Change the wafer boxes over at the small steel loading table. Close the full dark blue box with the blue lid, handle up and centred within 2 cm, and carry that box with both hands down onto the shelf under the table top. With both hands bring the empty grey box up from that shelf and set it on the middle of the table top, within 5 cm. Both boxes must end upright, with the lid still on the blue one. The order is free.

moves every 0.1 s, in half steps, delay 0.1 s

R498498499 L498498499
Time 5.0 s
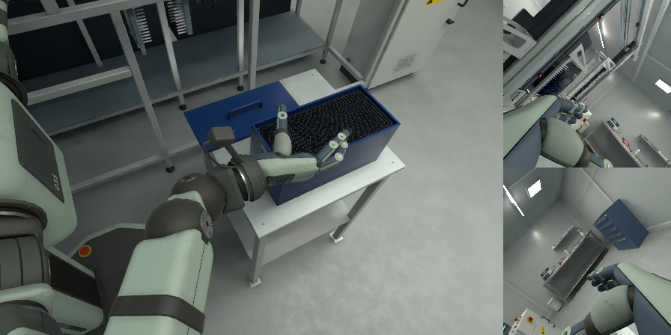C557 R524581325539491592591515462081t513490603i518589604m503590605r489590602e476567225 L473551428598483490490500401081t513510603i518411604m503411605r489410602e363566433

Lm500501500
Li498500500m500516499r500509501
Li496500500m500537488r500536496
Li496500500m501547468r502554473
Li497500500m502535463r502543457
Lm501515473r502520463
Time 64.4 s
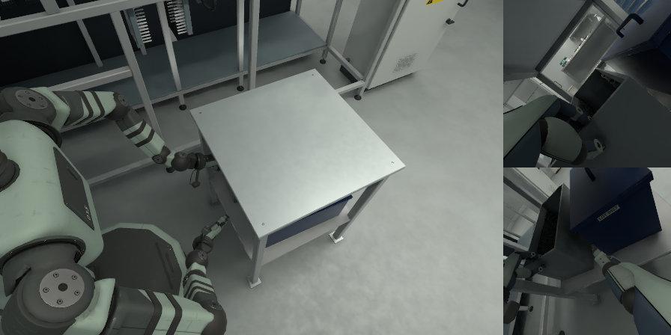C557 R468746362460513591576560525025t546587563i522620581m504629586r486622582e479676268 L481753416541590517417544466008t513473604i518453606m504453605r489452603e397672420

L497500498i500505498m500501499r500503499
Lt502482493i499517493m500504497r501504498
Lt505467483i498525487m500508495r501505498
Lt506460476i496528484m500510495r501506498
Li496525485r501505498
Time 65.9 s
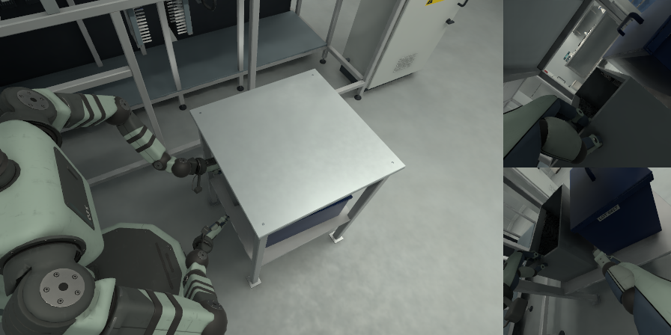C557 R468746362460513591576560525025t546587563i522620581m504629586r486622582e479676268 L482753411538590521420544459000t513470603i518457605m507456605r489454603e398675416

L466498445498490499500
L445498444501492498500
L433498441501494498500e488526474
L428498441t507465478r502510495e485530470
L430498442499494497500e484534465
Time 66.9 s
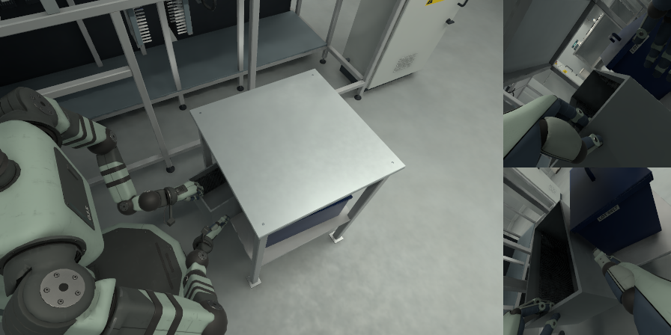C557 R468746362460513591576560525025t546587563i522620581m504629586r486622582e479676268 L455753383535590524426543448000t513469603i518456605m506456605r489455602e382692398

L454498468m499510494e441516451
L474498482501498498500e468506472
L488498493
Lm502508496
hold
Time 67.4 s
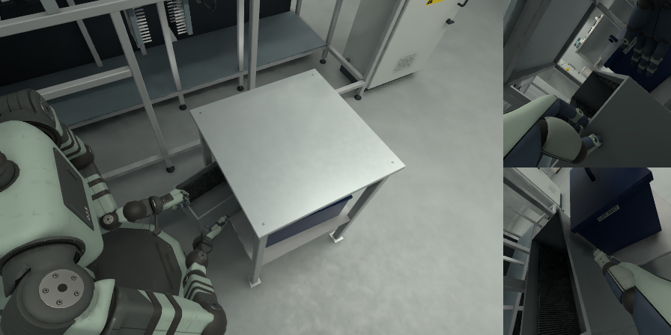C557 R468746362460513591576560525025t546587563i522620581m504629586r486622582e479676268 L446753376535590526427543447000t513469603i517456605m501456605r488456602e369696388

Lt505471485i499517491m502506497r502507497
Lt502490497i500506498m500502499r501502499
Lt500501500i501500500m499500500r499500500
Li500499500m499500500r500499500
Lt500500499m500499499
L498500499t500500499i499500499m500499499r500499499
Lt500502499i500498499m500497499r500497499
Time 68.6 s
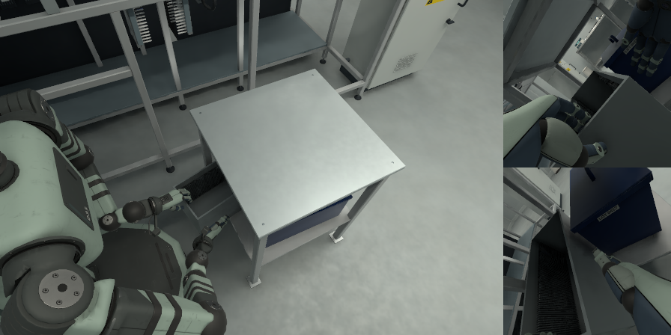C557 R468746362460512591576560525025t546587563i522620581m504629586r486622582e479676268 L445753376535590526427544447025t513480604i517442605m501443605r488443602e369696387

hold
Lm501499500
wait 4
L498494499
L497476501496498500500e487498506
L495456504489496498500e474494512
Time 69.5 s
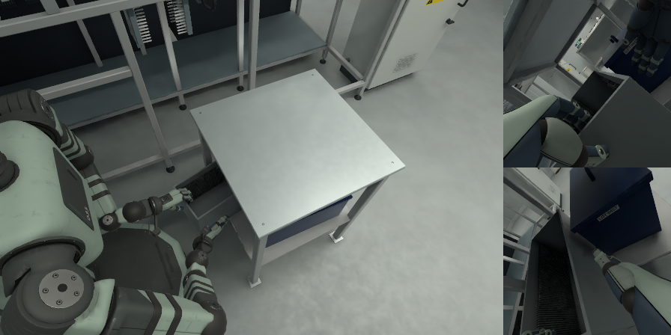C557 R468746362460513591576560525025t546587563i522620581m504629586r486622582e479676268 L445752376535590526428544447031t513482605i517439606m503439605r489439602e369696388

L492442509482496494500e461488519
L492440514476494493500e466480533
L487454525464492490500
L484472535454488487500
L481482540448486485500
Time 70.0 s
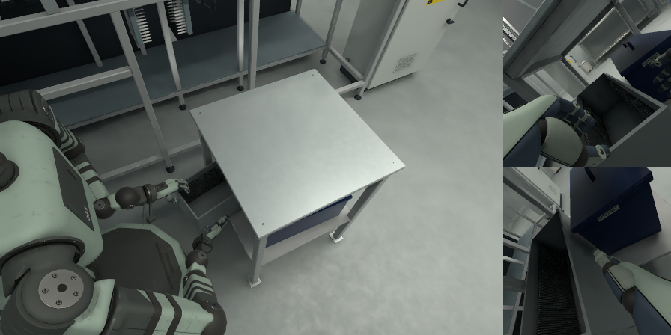C557 R468746362460512591576560525025t546587563i522620581m504629586r486622582e479676268 L444740378539592510432535435031t513482605i517439606m503439605r489439602e361692396

L479486539446486484500
L478488541444486485500
L480490542444486485500
L481492540444486485500e475418562
L484494535444486485500
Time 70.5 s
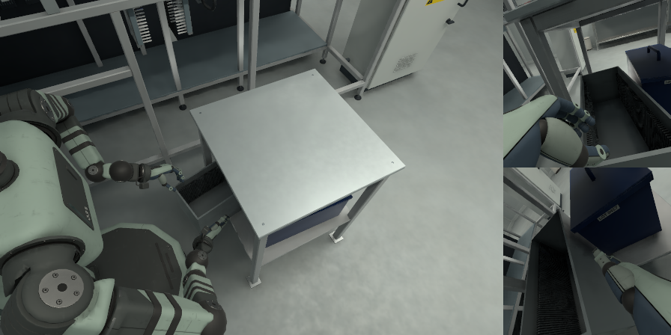C557 R468746362460513591576560525025t546587563i522620581m504629586r486622582e479676268 L439736388552581472445506417031t513482605i517439606m503439605r489439602e354672418

L483500532444486485500
L488504532442486484500
L490508529442486484500
L492510525444486485500
L491512523445486486500
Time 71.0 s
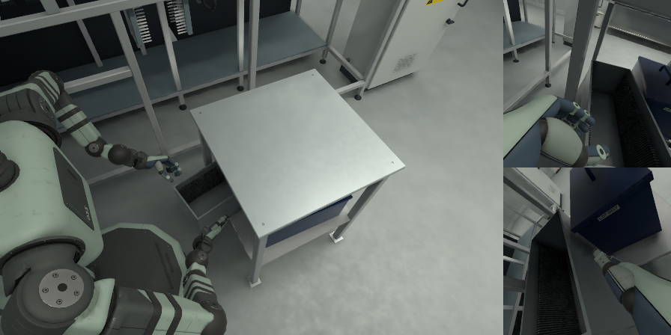C557 R468746362460513591576560525025t546587563i522620581m504629586r486622582e479676268 L436735396567549444454469417031t513482605i517439606m503439605r489439602e350659427

L493512524447488487500e495510492
L493510519456490488500
L495508513466490491500
L499502506481494496500
L499500502494498499500
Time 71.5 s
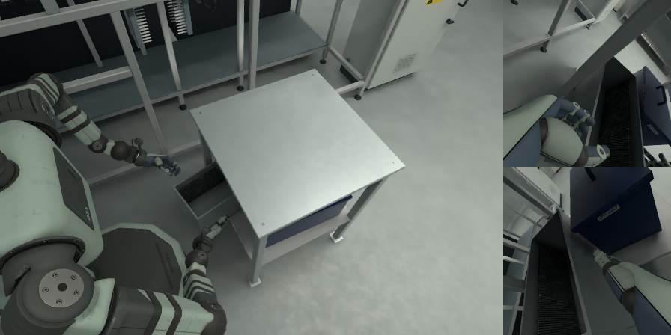C557 R468746362460513591576560525025t546587563i522620581m504629586r486622582e479676268 L434737401577515438457441432031t513482605i517439606m503439605r489439602e350661425

hold
hold
hold
Lt513494500i501492500m500496501r500499501
Lt534478493i502472497m500485503r500489502
Lt542461480i503456488m500455497r498468499
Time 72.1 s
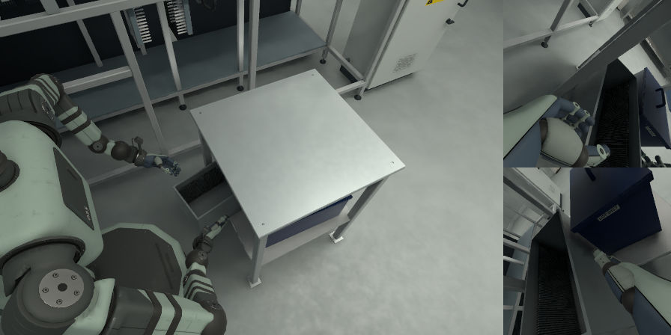C557 R468746362460513591576560525025t546587563i522620581m504629586r486622582e479676268 L434737402577513438457439434031t516481605i518437606m503438605r489439602e350661425

Lt530450467i504453478m500443485r497454489
Lt502449462i503471482m501454480r497455479
Lt490466474i502485488m501480487r498472482
Li501493493m501492493r499487489
Lm500495494r499495495
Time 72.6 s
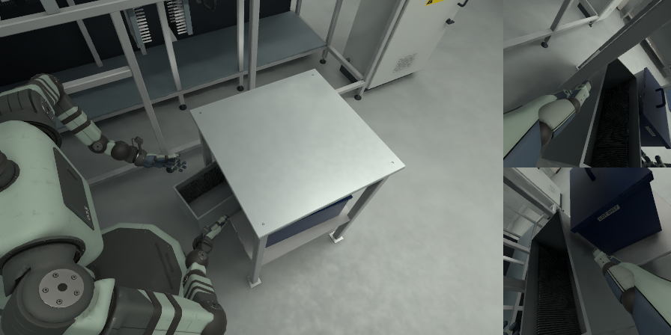C557 R468746362460513591576560525025t546587563i522620581m504629586r486622582e479676268 L434737402577513438457439434026t554418565i522383585m504376591r486384587e350661425

R502498501 L504500498t497498500
R506498513502498501500 L524508495m500498497
R513498529502496501500 L546520493501500498500t498500501
R520498540500494500500 L564528490501502498500t499500500
R526498546501494498500 L572532489501502498500
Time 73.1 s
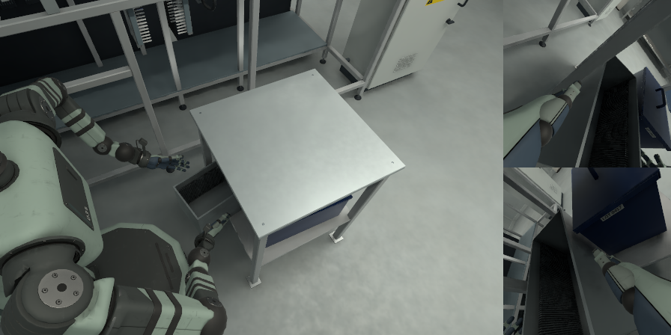C557 R469746365459512590575561527025t546587563i522620581m504629586r486622582e479676270 L439740401577513438457439434025t547413563i523379581m504372586r485379582e352665424

R527502549 L566526499
R524508549 L557520510
R523508547 L548514517
R518508541 L538510514
R504504533 L528504500
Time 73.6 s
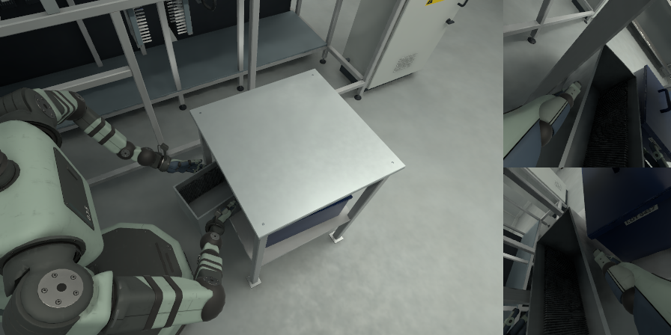C557 R476747378456511589574560529025t546587563i522620581m504629586r486622582e477677282 L456747402577512437455440434025t546413562i523379581m504371586r485379582e363674420

R488500528m500500499 L521500485e509512489
R479496527i500499501m500499501r500499501 L519498476m500501501
R473496530i500499501m500497504 L522496471m500501502
R469496533i500497504m500497504r499498503 L525496466m500502503r500501502
R466494533 L524496463r500504506
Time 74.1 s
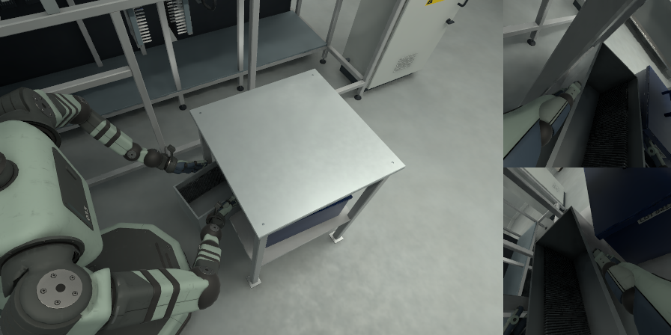C557 R477748384459515590577559525029t546587563i523623577m504633580r486625577e475678287 L461748401578515439458441431029t546413562i523376577m504367580r485375577e366676419

R466494529i499495507r498496505 L520496466i499503505m499506508
Ri499493509m499493509r498494508 Li499506508m498507510r499507509
Rm499491512r498492509 L515496471i498507509m498509512r499507510
Ri499492511m498491512r497491510 Li498508511m498510513r498508511
Ri499491512m498489513r497491510 Li498509511m498511514r499510513
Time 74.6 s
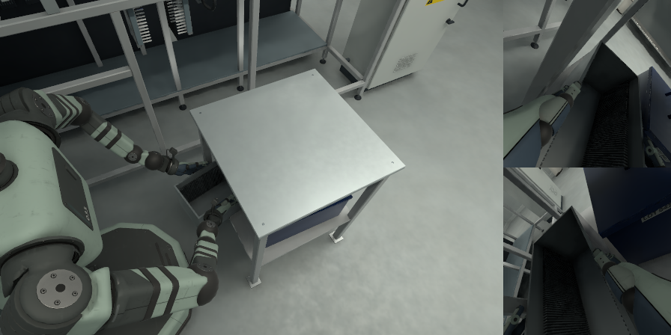C557 R476749386462518591579558521031t547587562i523626574m505635577r486627574e474678288 L462748400580518442461442429031t546413562i524374574m505364576r486372573e367677418

R471492522m498489513r497490510 Li498510511m498511514r498509512
Rm498488514 Li498510511m498512514r499510513
R467490524512484512500i499491511m498488514r497491509 L516492465i498510511m498512514r499511513
R467486524m498487514r497491508 L517490464i498510510m498513514r499511513
R465480523i499490511m498486515r497490510 L516482461i498511510m498513515r499511512
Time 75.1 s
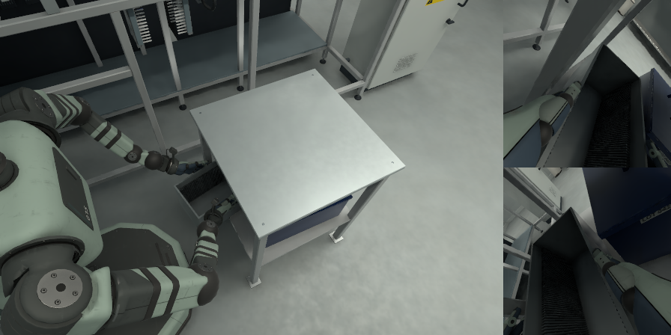C557 R476749386463518591579558520029t547587563i523624576m504634579r485625576e474678288 L462748401580519443462442428029t546413562i523377578m504367580r485375577e366677418

R463472522i499489512m499485516 L516472458m498514515r499512512
R461462519i500489512m500485517r499489512 L514462457i500509509m499515516r500512512
R459452518i502488512m501484517e510490494 L514452457i501511511m501518518r502513513
R461444519i502488513m502483518r502488513e513488494 L517446459i502513512m502519518r503514513
R461446519i503487513m503482519r502488514 L517448459m502520519
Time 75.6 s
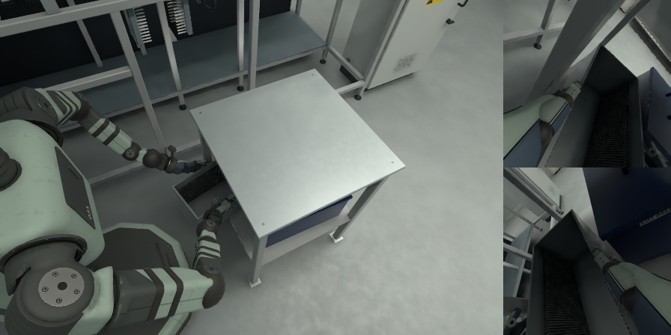C557 R476745385462518591578559520029t547587563i519624576m500634579r481625576e478675285 L461744400580519443463440429028t546413562i519377577m499367580r481375577e364674421

R462450521m504481519r503488514 L517454459i502513512m503520519r504513513
R462456524i504486514r503487514 L517460459i503512511m506519518r506514513
R463466527m505480520 Li503512511m507520518r507514513
Ri504486514m505479520r504487514 Li504512511m505520519r506514514
Ri505485514m506478521r505487514 Li503512511m505521519r506515514
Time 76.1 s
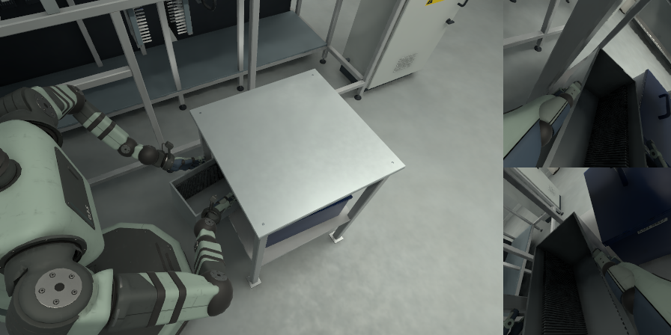C557 R475739383462519591578560520028t547587563i519623577m499632581r481624578e482672282 L460738399580520443464440428026t546413562i521379580m500369583r482377579e362670423

Ri505485515m506477521r505486514 Li503512511m506522519r506515514
Ri506485515m507476521r506486514 Li502512512m506521518r506515514
Ri505484515m507476521r506486514 Lm505521519r506516515
Ri505483516m507475521r506486514 Lm504522519
Ri504482516r505485514 L522480459m504523519r505516515
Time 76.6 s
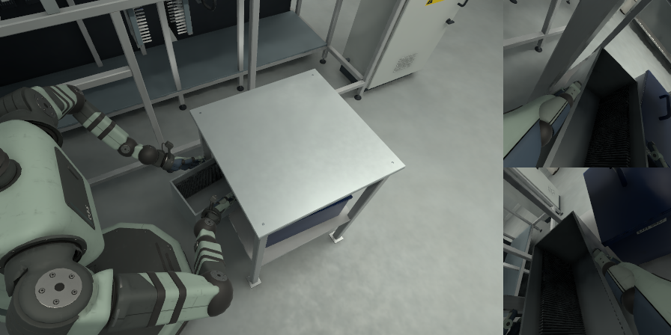C557 R475739383463519591578560519027t547587563i522622580m502631583r484623580e482672282 L460738400580520443464440428026t546413562i524380581m504369584r485377580e362670423

Rm506475520r504485514 Li500511511
R456474527m505475519r504485514 L518478455i499511511m504524519r504517515
R441470516i502483514m505475519 L505474445490516482500m504523518r504517515
R426466503519482504500i501484513m504475519 L487470432m503524519
R410462491r502486512 L473468421490516482500i498511510e479508488
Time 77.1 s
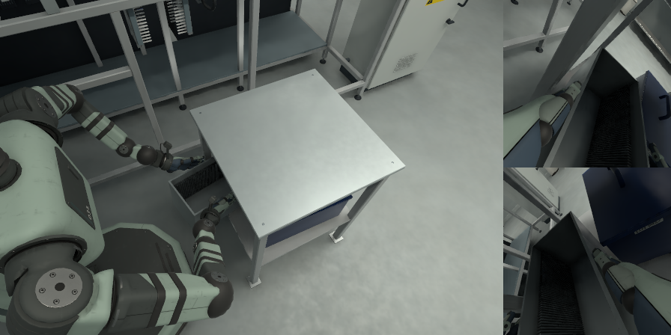C557 R474739381463519591578560519024t547587563i524620582m505629586r486621583e482672281 L458737399580520444464441428025t546413562i524380582m504370584r486378581e361669423

R402458486519482504500i500485512 L462464415491516480500r504517515e474508485
R396458480520480502500 L456464411491516480500i498510510e473506486
R397456478520480502500i500486512r502487511 L454462410491516480500i498510510e476504486
R396458475520482502500r502488511 L453464411492516481500m504524519e475506483
R397456474520482502500 L453462411492516481500i498510509m504525519
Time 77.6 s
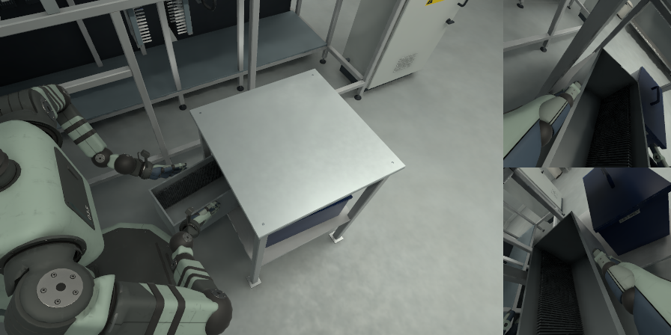C557 R458734369463520591580557520024t547587563i523619583m504628586r485620583e481674272 L442733387581519444463443426026t546413562i523380582m503370585r485378581e351668421

R399456470520482502500i500487511e477526479 L456462411i498510510r504518515
R406454470520484502500m505476518e474526477 L458458410490518482500i498509509m504525519
R407452468518486501500r503488510e471526478 L462456407490520482500i498510509
R408448466520488502500i501487511 L464454409490520482500i498509509
R412446464519488504500r504489510 L468452409490520482500i498509508
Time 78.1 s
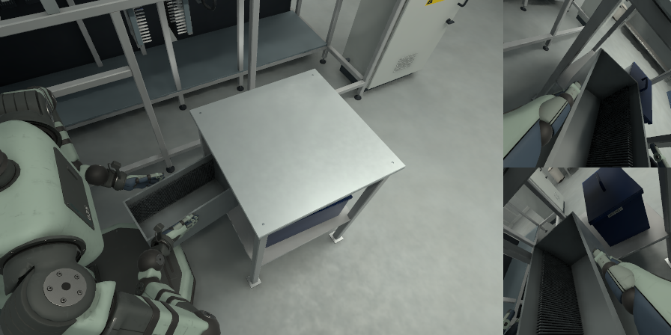C557 R441728354466520592582554519024t547587563i522620582m503629586r485621583e475680262 L425727372580518443460446426025t546413562i523380582m503371585r485378582e343667417

R418448465517488503500i501488511m506477518 L471452408490522485500m505525519r505517515
R423448468517490503500e460520465 L474454410489522487500
R428452476519490504500i501488511r504490510e455518454 L479458418488522486500
R438458486519488504500r504489510e462510459 L486462429489520484500r505517514
R449464500517486503500m506475519e477504472 L496468440490518485500m506525519r506516514
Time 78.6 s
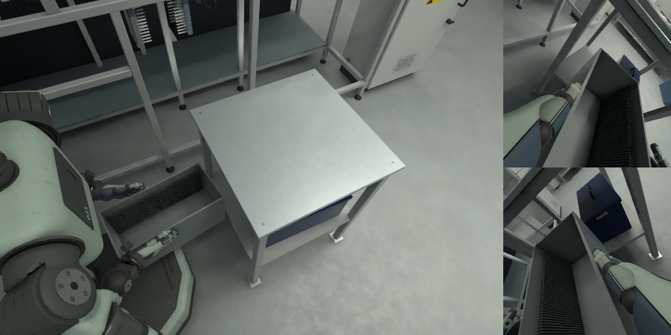C557 R428720339471520594584553514025t547587563i523621581m503630585r485622582e461687249 L413719357577518439456446428025t546413562i522380582m503371585r484378582e337666413

R461472514r504489510 L509478454489518487500
L514484464i498508508r506517514
Rm506474519 Lr506516514
Rr504488511 Lm506526520
Rm506474520 L518484469r506517514
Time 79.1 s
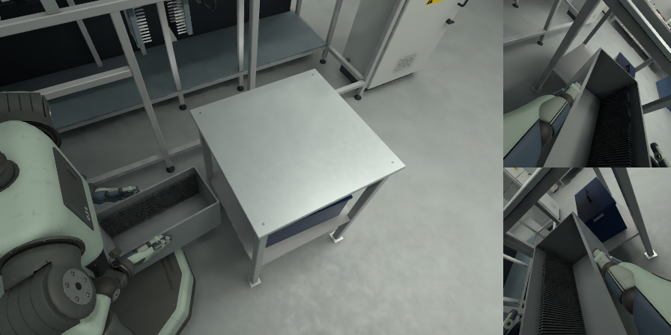C557 R425717335473520594584553513026t547587563i523621581m503630584r485622581e456688243 L410716353576517438454446429025t546413562i522380581m503371585r485378582e336666412

R475476527m506474520e519490516 L518480469e508498502
R475468527m506473520e519482516 L518472469e506490501
R475460527r503488511e519474518 L517464468e510484503
R474454529e519468518 L517456468m506527520e511476504
R474446529i500486512m506473521e518460517 L517448468e511470504
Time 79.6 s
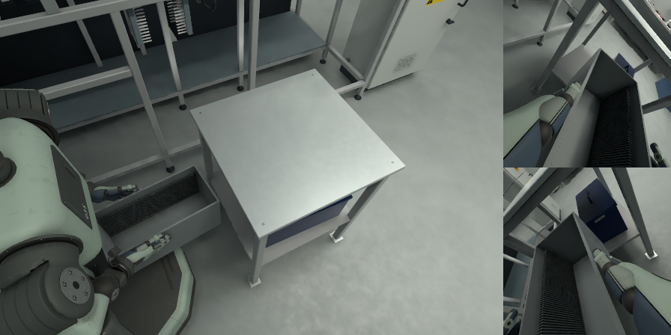C557 R425715335473520594584553513025t547587563i523621581m504630584r485622581e456685243 L410714354576517438454446429025t546413562i523380581m503371585r485378582e335663412

R473438526m506472521e519456516 L517442468e511464504
R473432526e519456516 L518436466e512462507
R474434529r503488512e519456516 L518438466m507527521e512464507
R474438529e519456516 L517442468m507528521e512464507
R472442528e519456518 L517444468e511464504
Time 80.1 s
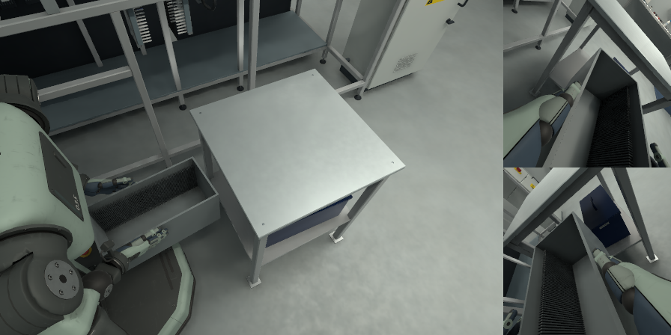C557 R425703335473520594584553513025t547587563i523620581m504630585r485622582e456674243 L410702353576517438454446429025t546413562i523380581m503370585r485378581e335652412

R472442528m506471521r503488511e519456518 L518444469m506528521e511464504
R475440527r503489510e520456517 L517444468e511464504
R475442527i500487512e520456517 L518448466e513466505
R474442529r503488511e520456517 L518446466r505518515e513466505
R474442529e519456518 L517446468i497508508e513466505
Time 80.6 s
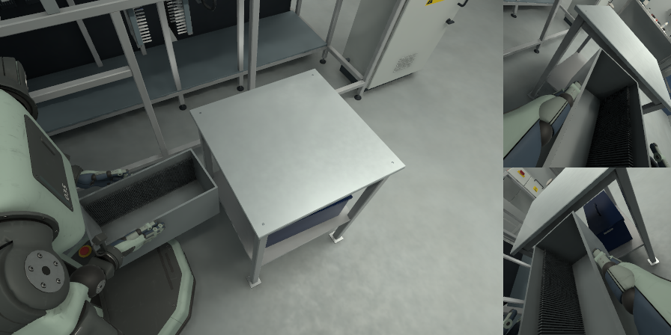C557 R425692335473520594584553513025t547587563i523620581m504630585r485622582e456663243 L410690353576517438454446429025t546413562i523380581m504370585r485378581e335641412

R474442529e519456518 L517446468e511466504
R472440528i499487512e520456517 L517444468e511464504
R473440526e520454517 L517444468e511464504
R475442527e522454518 L517446468m506529521e511466504
R475444527e521456519 L518448466e511468504
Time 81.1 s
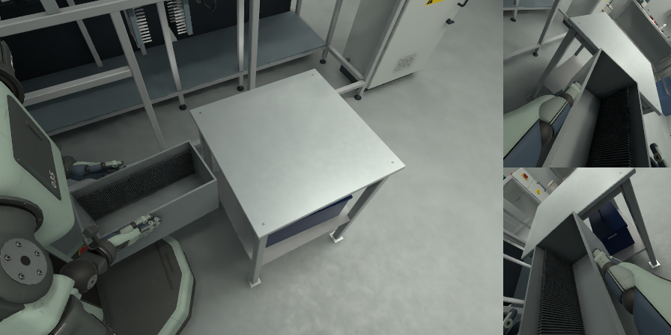C557 R424680335473520594584553513025t547587563i522621581m503630585r485622582e455652243 L410679354576517438454446429025t546413562i523380581m504370585r485378581e335630413

R474440529e520456517 L518444466e513466505
R472440528e520456517 L517444468r505518515e513464505
R472442528e520456517 L515446467e511464504
R474442529e520456517 L515446467m506528520e511466504
R475442527e520456517 L518446466i496508507e511466504
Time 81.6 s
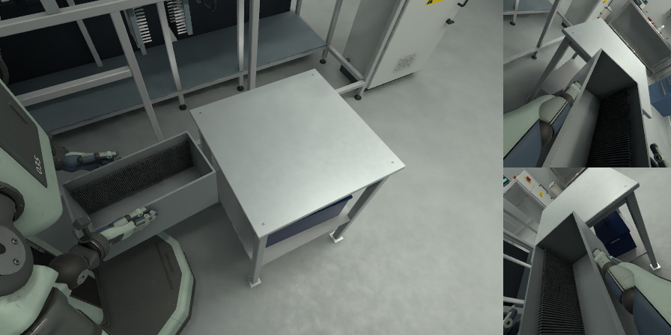C557 R424670335473520594584553513025t547587563i522621581m503630585r485622582e455641243 L410668354576517438454447429025t546413562i523380582m504371585r485378582e335619412

R473444526e522456518 L518448466e511466504
R475442527r504488511e519456518 L518446466e513466505
R474440529i500486512m507471521e519456518 L517444468i496508508e513464505
R474442529e519456518 L517446468i497507508e513464505
R472442528e520456517 L517444468e511464504
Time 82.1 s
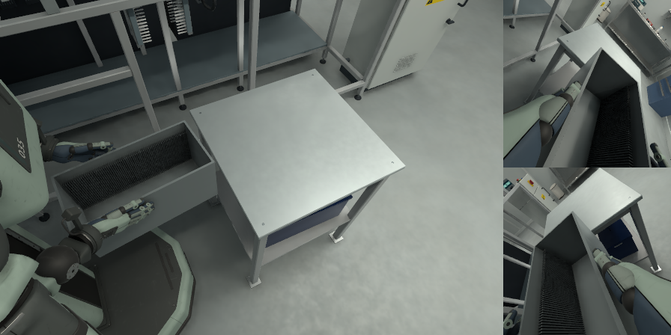C557 R425659335473520594584553513025t547587563i522620581m504630585r485622582e456630243 L410657354576517438454446429025t546413562i522380581m504371585r485378582e335608412

R473440526e520456517 L518444466e511466504
R473440526e520456517 L518446466i497507507r504518516e513466505
R474442529i500487512e519456518 L516446465e513466505
R474442529e519456518 L515446467m506529520e511464504
R472444528e519456518 L517446468r505517515e511466504
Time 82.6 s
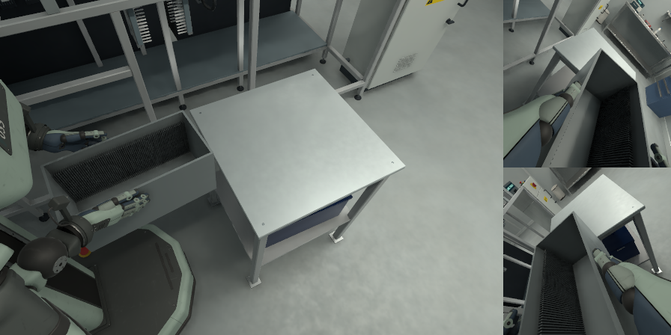C557 R425648335473520594584553513025t547587563i523620581m504629585r485622582e455619243 L410647354576517438454446429025t546413562i523379582m504371585r485378582e335597412

R472448528e521456519 L518452466e512468503
R473454526e521456519 L518458466e513472501
R475462527e520468517 L516466465i497507506m505529521e512482503
R474470529e520482517 L518474466e513494505
Rm506472521
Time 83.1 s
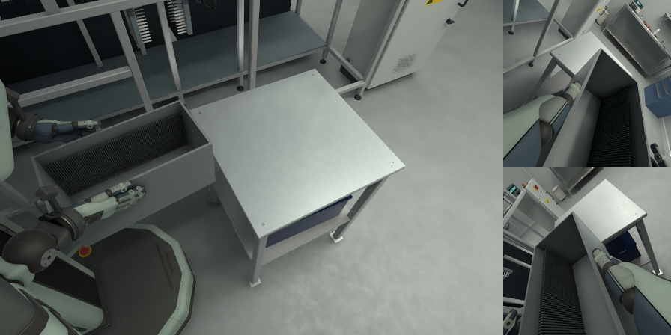C557 R425639335473520594584553513025t547587563i523620581m504629585r485622582e456609243 L410638354576517438454446429025t546413562i522380582m504371585r485378582e335588412

Rr503488511 Li497508507m506529521r505517514
Li497508508
Ri499487512
Rm506471521 Lr505518514
R480482530 L524484472
R499482537517484503500 L541484482
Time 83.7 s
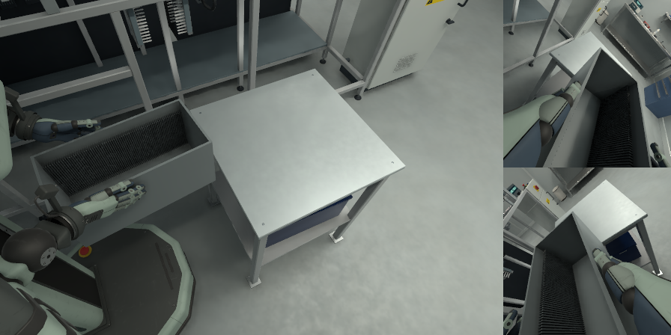C557 R425639335473520594584553513025t547587563i523621581m504630585r485622582e456609243 L410638354576517438454446429025t546413562i522380581m504371585r485378582e335587412

R521482547515486502500 L562484493491516488500m506528521r505519515
R542482555i499487511 L580484503r505519515
R554482562514486499500r503489511 L593482511492516486500r505519515
R563482566514488499500 L602482512492518486500e546504528
R566482569516488500500 L607480515492518486500m506527519e549504527
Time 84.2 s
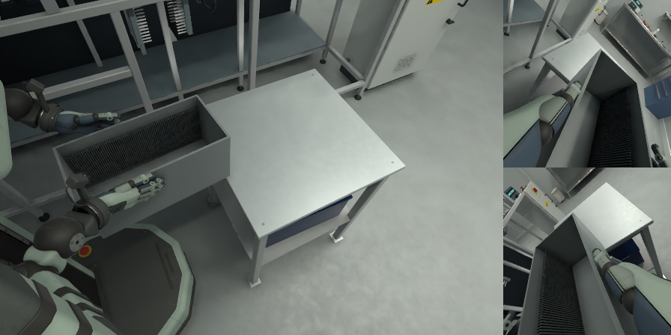C557 R437639341474519595584552512024t547587563i522619582m504629586r485621583e465604247 L423638360576517437454447429024t546413562i522381583m503372587r485380583e341587417

R567480570 L606480514492518486500i498505505e554504527
R567480570516486500500 L606478514492518486500m506526519r505518514e557506525
R567480570514488499500r503489510 L607480512i498504505e558508520
R565480571 L608482511491518488500m506526518e561512515
R565480574516486500500 L608482511i498504504m506525518r505517514e565514513
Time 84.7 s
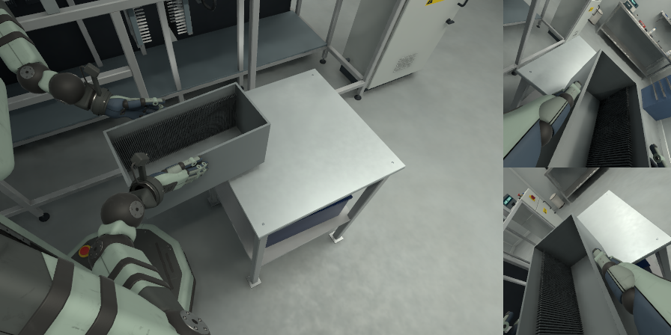C557 R461639353477518596585552510024t547587563i522619582m503628586r485621583e480594252 L447637373574517435451448430024t547413562i522381583m504372587r485380583e352587423

R565482574516486500500i500490510r503490509 L606482510491518488500e567516509
R564482576m507473519 L605482507491520488500i498503503e570518504
R564480576515486502500r503491508 L606482505i498504504r505516513e573520499
R563482577i499490509 L606484505491520488500i498504504r505515513e578522495
R561482578r503491508 L606484502m506524518
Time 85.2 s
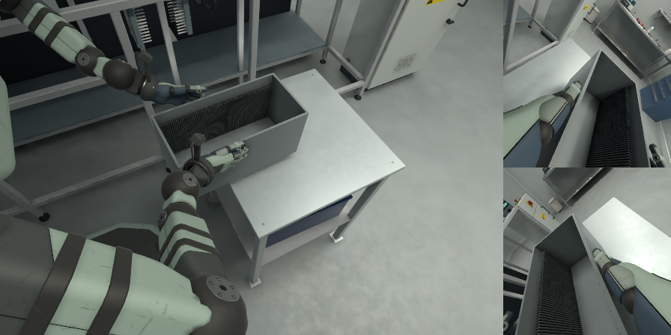C557 R486640365479518596585552509024t547587563i522620582m504628586r485621583e488585260 L472638385573517434449448431024t547413562i522381583m504372586r485379583e367590426

R562480579514486499500m507474519r503492508 L608484502i498503503
R560480580i500490509e502500564 L607484501489520487500r504515513
R559480581r503492507 L605484500i498503503
R555480579515484502500 L604482497491520488500m506525518
R549476578 L598482491i499503503
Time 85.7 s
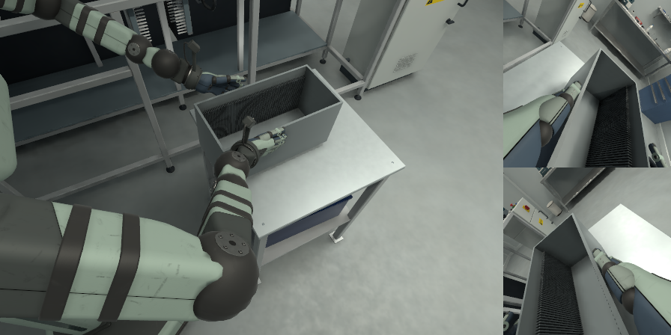C557 R510642378481518597585552507025t547587563i522620582m504629586r485621583e490582272 L497640398571517432448448432025t547413562i522380582m504371586r485379582e385592424

R538478574516484500500 L588482485491520488500i499503503
R521478566514484499500i500490509r503491509 L573484476e582508460
R505480559 L558484469491520488500e571508459
R490486552i499491509r503491509 L542490460i499503503
R477492547r503492508 L529494455r504515513
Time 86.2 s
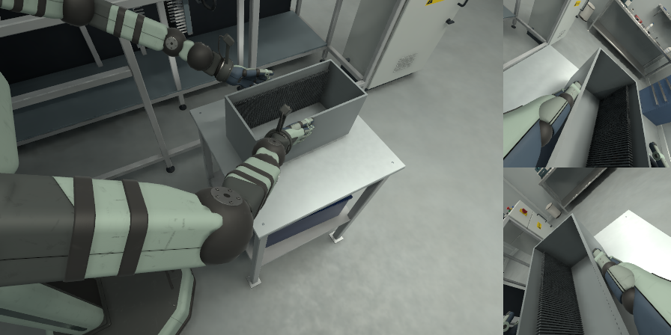C557 R528643386482518597585552506025t547587563i523620582m504629586r485621582e488583285 L515642407570517431447448433025t547413562i522380581m504371585r485378582e402592419

R469496544 L523500451
R465494542 L521496450
R463492539 L519494449m506526520
R460488536515482502500i499491508 L518492446
R460490536 L516492446
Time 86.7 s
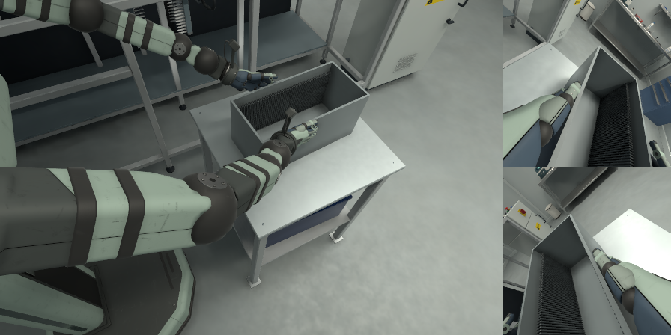C557 R531648388483518597586551506025t547587563i524620582m505629586r487622582e483587292 L517647408570517431447449433025t547413562i523379581m504371585r486378582e407593415

R460490536m504473519r500492508 L516492446i498504504
Ri496492508 Lr502514513
Ri496492508r499492508 Li498504504m503526520
Ri495492508m502474519r498492508 Li497503504r501514512
Ri495492507r498493508 Lm502526519r500513512
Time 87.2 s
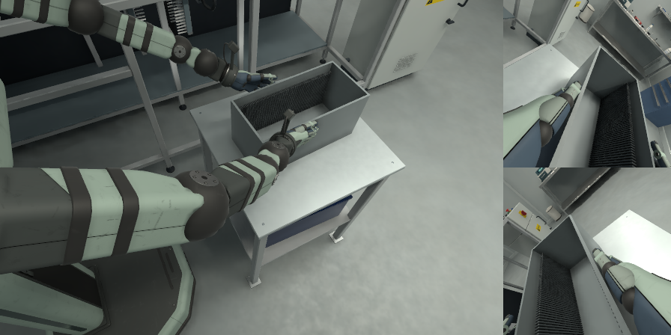C557 R531649388484518597587550505024t547587563i525619582m507628586r488621582e482588294 L517648408571518432447450432025t547413562i523380581m506371586r488379583e408594414

R464486530513482505500i494493507m501475519r497493508 L512488453i497504504
R475488511511484504500 L502490473491516492500i497503504m501526519r499513511
R489490491510488503500m501475518r497493507 L492490493492512493500i498503503m501525519r499513511
R501492475505492503500i496495505m501477516r497494506 L482490510496508495500r499513510
R505490464503496502500m500478514 L471488522498504496500i501499498m500521514
